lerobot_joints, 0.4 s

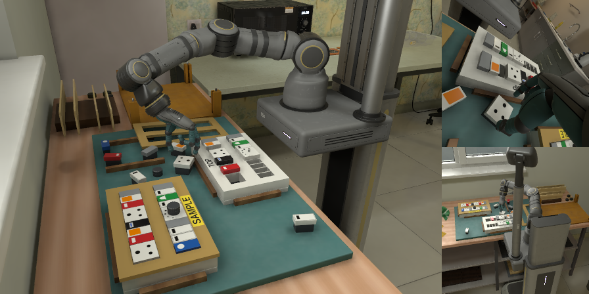R joints 22 77 73 61 -37 96 -113, 485 133 881, 1 0 -100, -85 53 -1, 34, tips 13 7 104, 12 71 105, 5 36 62. Torso joints 536. Base. Camera 681 949 1321, -30 -83 -46, -94 34 0
{"j1.pos": 22.1, "j2.pos": 77.3, "j3.pos": 72.6, "j4.pos": 61.1, "j5.pos": -36.6, "j6.pos": 95.9, "j7.pos": -113.1, "grip.pos": 42, "thumb_x.pos": 12.8, "thumb_y.pos": 7.0, "thumb_z.pos": 104.3, "index_x.pos": 12.3, "index_y.pos": 71.0, "index_z.pos": 105.3, "middle_x.pos": 5.0, "middle_y.pos": 36.2, "middle_z.pos": 62.1, "t1.pos": 536.0, "forward.pos": 0.0, "left.pos": 0.0, "turn_left.pos": 0.0}

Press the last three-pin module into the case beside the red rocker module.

{"j1.pos": 21.3, "j2.pos": 78.6, "j3.pos": 71.8, "j4.pos": 60.1, "j5.pos": -37.0, "j6.pos": 95.9, "j7.pos": -114.2, "grip.pos": 42, "thumb_x.pos": 12.3, "thumb_y.pos": 6.7, "thumb_z.pos": 104.4, "index_x.pos": 12.2, "index_y.pos": 70.8, "index_z.pos": 105.3, "middle_x.pos": 5.1, "middle_y.pos": 36.2, "middle_z.pos": 62.2, "t1.pos": 536.0, "forward.pos": 0.0, "left.pos": -0.1, "turn_left.pos": 0.0}
